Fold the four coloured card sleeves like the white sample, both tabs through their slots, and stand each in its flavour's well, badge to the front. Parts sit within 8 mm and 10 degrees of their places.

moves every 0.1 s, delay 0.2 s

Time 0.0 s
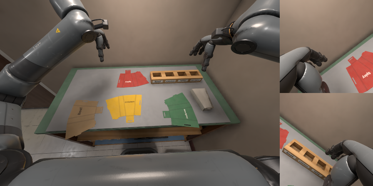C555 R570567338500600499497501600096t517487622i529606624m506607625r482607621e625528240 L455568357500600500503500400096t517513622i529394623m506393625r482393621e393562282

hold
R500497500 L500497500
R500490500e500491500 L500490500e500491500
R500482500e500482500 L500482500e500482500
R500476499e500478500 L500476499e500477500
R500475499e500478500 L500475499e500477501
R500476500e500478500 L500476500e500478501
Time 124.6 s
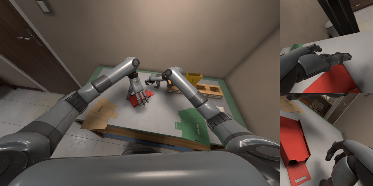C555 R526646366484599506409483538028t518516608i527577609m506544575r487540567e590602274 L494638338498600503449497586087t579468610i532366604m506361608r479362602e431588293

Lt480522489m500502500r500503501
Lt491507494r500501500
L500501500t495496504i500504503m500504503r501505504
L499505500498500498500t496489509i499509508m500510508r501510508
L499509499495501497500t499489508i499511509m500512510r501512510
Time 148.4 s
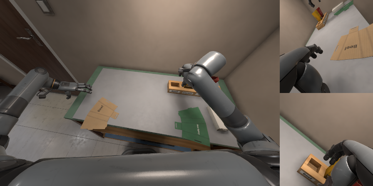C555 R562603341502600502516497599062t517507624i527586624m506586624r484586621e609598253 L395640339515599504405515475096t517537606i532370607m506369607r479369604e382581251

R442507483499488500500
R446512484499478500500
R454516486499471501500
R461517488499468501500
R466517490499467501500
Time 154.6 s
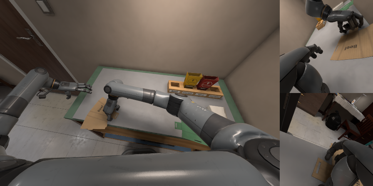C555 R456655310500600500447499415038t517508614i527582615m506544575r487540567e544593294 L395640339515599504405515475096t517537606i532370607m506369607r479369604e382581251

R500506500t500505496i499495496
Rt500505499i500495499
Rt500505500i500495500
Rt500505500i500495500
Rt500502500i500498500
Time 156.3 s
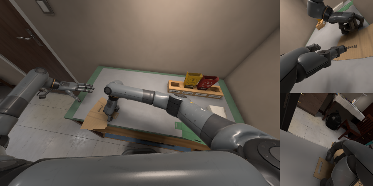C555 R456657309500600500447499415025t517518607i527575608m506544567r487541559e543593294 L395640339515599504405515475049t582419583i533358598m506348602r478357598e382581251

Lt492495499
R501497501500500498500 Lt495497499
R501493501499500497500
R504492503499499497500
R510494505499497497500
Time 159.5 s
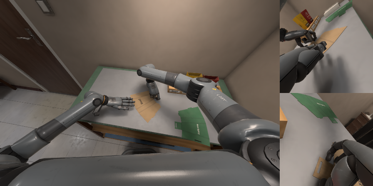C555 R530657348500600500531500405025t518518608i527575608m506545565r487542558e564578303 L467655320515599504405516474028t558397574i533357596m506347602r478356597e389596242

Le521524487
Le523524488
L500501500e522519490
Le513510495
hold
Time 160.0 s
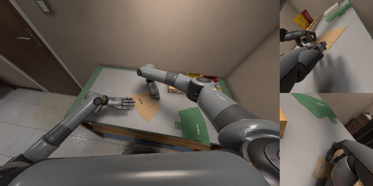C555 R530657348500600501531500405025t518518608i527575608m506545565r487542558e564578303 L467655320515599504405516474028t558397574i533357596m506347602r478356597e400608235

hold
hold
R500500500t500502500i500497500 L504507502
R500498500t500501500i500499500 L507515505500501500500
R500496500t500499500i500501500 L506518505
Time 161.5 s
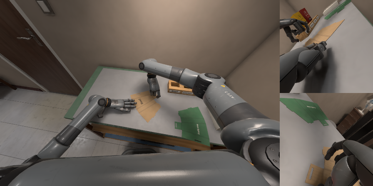C555 R530647348500600501516500401037t517509615i527583616m506544574r487540566e570573305 L470665322518598506405519475031t558397574i534356595m506344598r478354595e405611236

R501501501500533500500e520501494 Lm500507508r500501501
R502500501500533500500 Lm500507508r500501501
R502500501500534501500 Lm500508509r500502502
R501501501500534501500 Lr500503503
R501501501500534500500 Lm500509509
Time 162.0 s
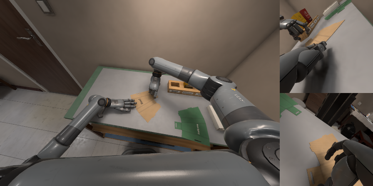C555 R531647349500600500458500409037t517510615i527583616m506543574r487541566e579574302 L470664322519598506405520475030t558397574i533357596m506345599r478355596e405611236

R501500501500534501500e529500485 Li500503503m500509509
R501500501500534501500 Lm500509509
R502501501500534501500 Lm500509510
R501501501500533501500
R501500501500533501500
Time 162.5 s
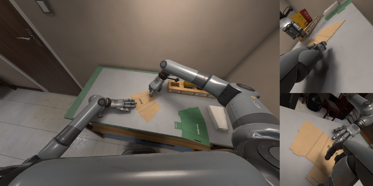C555 R531648349500600500409500459037t517509615i527583616m506543574r487541566e597576291 L470664322519598506405520475029t558397574i533358597m506346600r478356597e404611236

R501500501500534501500 Li500502502m500509510
R501501501500534500500e522492482
R501501501499534500500
R501501501500534500500 Lr500501501
R501501501500534501500
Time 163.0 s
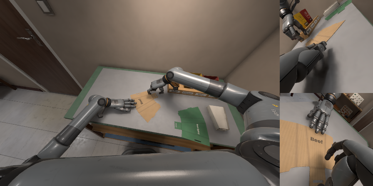C555 R532647349501600500401501514037t517509615i527583616m506543574r487541566e607574283 L470664322519598506405520475029t558397574i533358597m506346600r478356597e404611236

R500501501500534501500
R500500501500534501500
R500500501500534501500 Lm500510510r500501502
R501501502500532500500 Li500501502
R502501503501529500500 Lr500501501
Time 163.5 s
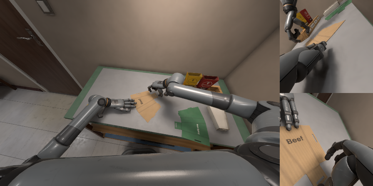C555 R532647349500600500429500570037t517509615i527583616m506543574r487541566e612577274 L470664322519598506405520475029t558397574i533358597m506346600r478356597e404611236

R501501502501524500500 Lm500511511r501500500
R501501501500518500500 Li500502502
R501501501500512500500
R501501502500506500500
Li500501500
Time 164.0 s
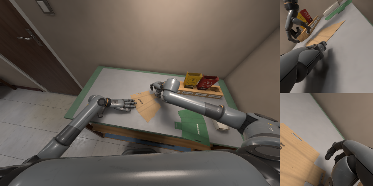C555 R532647349499600500466500594037t517509615i527583616m506543574r487541566e609589268 L470664322519598506405520475029t558397574i533358597m506346601r478356597e404611236

R500500501
R500500501500500499500
Li500502502m500512512r500500499
Li500502503
Lr501500500
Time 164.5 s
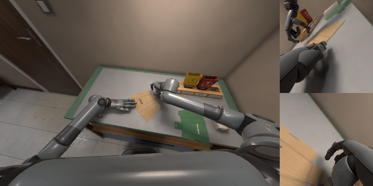C555 R532647350500600500469500595037t517509615i527583616m506543574r487541566e608590268 L470664322519598506405520475028t558397574i533358596m506346601r478356597e404611236

hold
R500501501 Li500500501
hold
Li500500499
R500501501 Lm500513512
Li500501501
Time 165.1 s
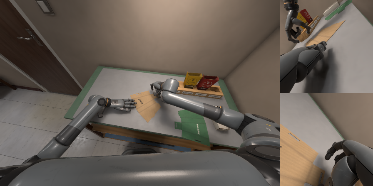C555 R532647350500600500469500595037t517509615i527583616m506543574r487541566e608590268 L470664322519598506405520475029t558397574i533357597m506346601r478356597e404611236

Li500500499m500513512
Re496508495 Lm500513512
Re490521487 Li500499498m500513513
Re484530482 L498508499
Re479533480
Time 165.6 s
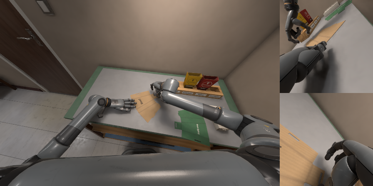C555 R532648350500600500469500595037t517509615i527583616m506543574r487541566e606594265 L470664322519598506405520475028t558397574i533358598m506347601r478356597e404611236

Re476532480 Li500499497m500513513
R501501501e473530481 Li500499497
Re470528482 Li500499497
Re466526482 Li500499496
Re473518487 Li500498495m500513512
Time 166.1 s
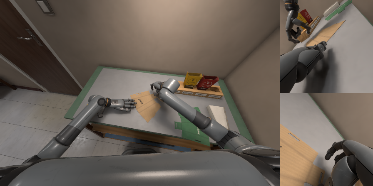C555 R532648350500600500469500595037t517509615i527583616m506543574r487541566e596608257 L470664322519598506405520475028t558397574i533358598m506347601r478356597e404611236

R500501501 Li500497493
Li500500499
Li500500501
R500500501 Li500499501m500514514
R499500501t500502498i500499498 Li500500502
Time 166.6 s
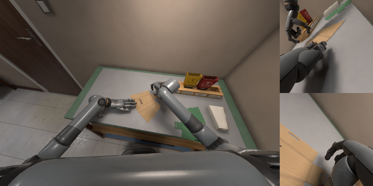C555 R532648350500600500469500595037t517509615i527583616m506543574r487541566e586616252 L470664322519598506405520475029t558397574i534356593m506347600r478356597e404612236

R490502501499501500500t500505493i500495493 Li500502503
R477505500
R464507500t500502498i500499499
R454509500499500500500t501505500i500495499m500500499r500500499
R449509500498501500500t500501500i500499500m500500501r500500501
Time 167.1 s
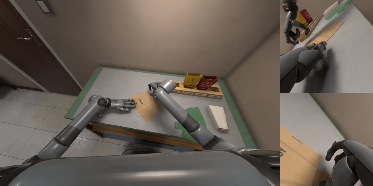C555 R526649350500600499469501595030t517514609i527578610m506543574r487541566e583616253 L470664322519598507405520475029t558397574i533357596m506346601r478356597e404611236

R447509500t501504499i500496498m500500499r500500499 Lm500515514
R451510500499500499500t500499498i500501499m500500501r500500501
R459510500t500499499e478498515
R473512500e492495514
R487514501e500496508
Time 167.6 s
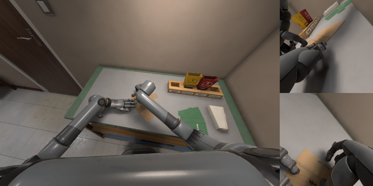C555 R499654349501600497470503595026t518517608i527576609m506543574r487540566e567618261 L470664322519598507405520475029t558397574i533357596m506347601r478356597e405611236

R497511499e502499501
R501505496 Lm500515514
R502503495
R503503495499501500500
R503503495
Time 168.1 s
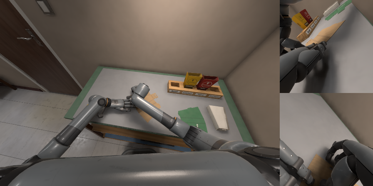C555 R494658348501600497470503595027t518517607i527577609m506543575r487540567e565617264 L470664322519598507405520475029t558397574i533357596m506347601r478356597e405612236

R503502495i500499501
Rt500499501
R502501497t500499500i500496500
R502500498i500495500 Lm500515514
R502498498i500493499e497503496
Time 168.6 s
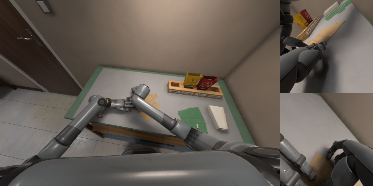C555 R494657347501600497471503596030t517516608i527581610m506543575r487540567e565618263 L470664322519598507405520476029t558397574i533357596m506347601r478356597e405612236

R502495498i499492498e496503495
R502492497i499491498
R503489495 Lm500516514
R504488492i499490497
R505489488i499489497
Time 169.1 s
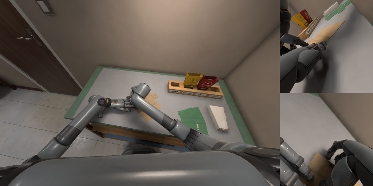C555 R495654346501600497471503596030t517515608i527581610m506543575r487540567e564618261 L470664322519598507405520476029t558397574i533357596m506347601r478356597e405611236

R506491484i499489497 Lm500516515
R507496481i499489497
R508500481
R507503483i500498500
R506504486i500501501
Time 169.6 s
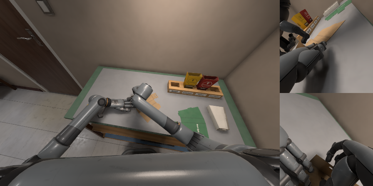C555 R497648339501600497471503596025t517515608i526571606m506543575r487540567e567619258 L470664322519598507405520475029t558397574i533357596m506347601r478356597e405611236

R504505489i500502502
R504507491i500502502
R503507493i500501501 Lr500499499
R502506496i500499501 Lm500516516
R500494502i500498501 Li500500501r500498498
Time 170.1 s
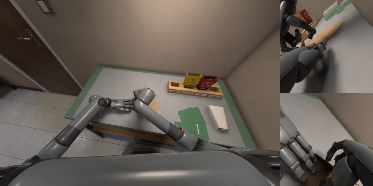C555 R499649333500600498471502596028t517515608i527576608m506543575r487540567e570621252 L470664322519598507405520476029t558397574i533357596m506347601r478357598e404612236

R499480505499499499500
R508480497500493500500 Lm500517516r500498498
R522493482501486501500i500501500 Li500499499m500518516r500501500
R534503469502480501500 Li500499498r500501500
R539506463502476501500 Lr500501501
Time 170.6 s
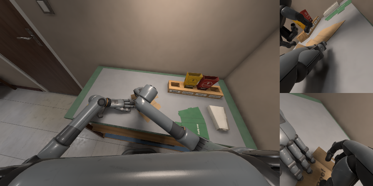C555 R502643331501600498464502593027t517515608i527575609m506543575r487540567e571620253 L470664322520598507405521476029t558397574i533357596m506347601r478354596e405611236

R540509461502475501500e561474461 Lm500515514
R537512463502476502500 Li500499498
R527519473501483502500 Li500499499m500515513
R516528485500490501500 Lm500515513
R508529494500495500500 Li500499498
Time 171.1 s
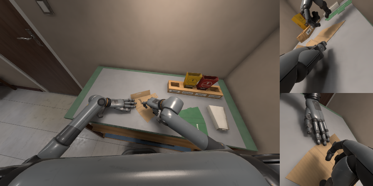C555 R521647312498600502429497571028t517515608i527577609m506543575r487540567e600610233 L470664322520598507405521476028t558397574i533358598m506348602r478356597e404612236

R502523500 Li500498496
R498513503 Li500499499
R496505504
R494504505t500501500
R493504507 Li500498497
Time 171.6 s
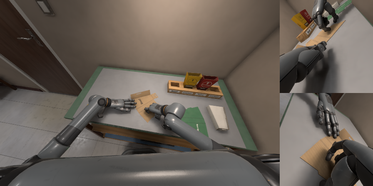C555 R523657309497600503425496566029t517515608i527577609m506543575r487540567e604606229 L470664323519598507405520475028t558397574i533357597m506347602r478356597e404612236

R493504507 L497508499
R494504506 Li500499498m500515514
R495504505
Rt499503500 Lm500514514
Li500504504
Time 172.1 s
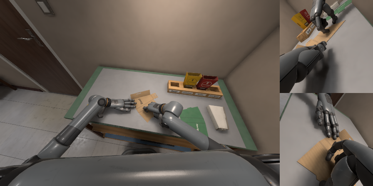C555 R521657311498600502425497566030t518514608i527577609m506543575r487540567e602608232 L470664323519598507405520475028t558397574i533357597m506347601r478356597e404612237

R496505504t499504499 Li500500499
Rt499505499 Li500499498m500514513
R498504503 Li500498497
R500503501 Li500498496
R500500501t500505499 Li500499496
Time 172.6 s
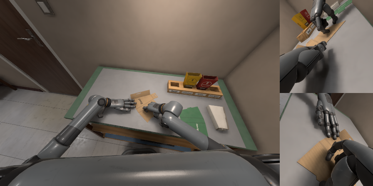C555 R521657311498600502425497566030t517514608i527577609m506543575r487540567e602608232 L470664323519598507405520475027t558397574i533359598m506348602r478356597e404612237

R500497502t500505499 Li500499496
R499494503499501499500 Li500501499m500514513
R498490503498502498500
R496486506496503496500 Li500501503
R495482508493503493500 Li500501503
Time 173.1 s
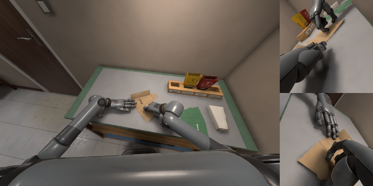C555 R522656310499600501425498566028t517516608i527577609m506543575r487540567e603607231 L470664322519598507405520475028t558397574i533358595m506347601r478356597e404612236

R492480512491504491500 Li500500501
R490480516490504490500
R487481519489504489500 Li500499499
R486484521489504489500
R486488522489504490500
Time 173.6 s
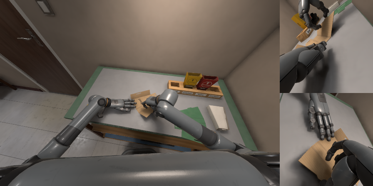C555 R520646315513598486431519570028t517516608i527577609m506543575r487540567e598610245 L470664322519598507405520475028t558397574i533358597m506347601r478356597e404612236

R486492522490504491500
R486496522490504491500t501503500
R487499520491504492500
R496499512498506500500t502501500 Lm500515514
R507497503507508510500 L498507499
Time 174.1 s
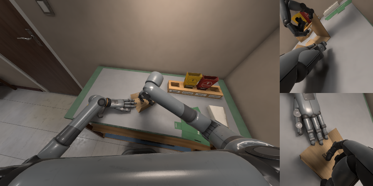C555 R514641325528590467441544568026t516518607i527577609m506543575r487540567e583609269 L470664322519598507405520475029t558397574i533357596m506347601r478356597e404611236

R516495497514511518500
R521494495517513522500t500499501
R524496495517515523500
R526498496515518523500t499498501e516507424
R529503498511522521500t499498500e503506426
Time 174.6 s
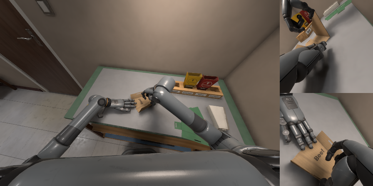C555 R519639325494599484450511586026t518517608i527577609m506543575r487540567e592613249 L470664322519598506405520475029t558397574i533357596m506347601r478356597e404611236

R531509501506525518500
R533516502501528517500
R533520503499529516500 Lm500516514
R524526505498523512500
R512531508499515507500
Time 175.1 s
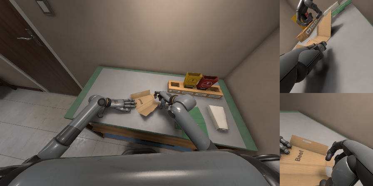C555 R533643326461592504490492599028t517516608i527577609m506543575r487540567e590615221 L470664322519598506405520475029t558397574i533357596m506347601r478356597e404611236

R500528513499507503500 Lm500516515
R492519517 Lm500515515
R489511519500501500500
R488505517
R490497515
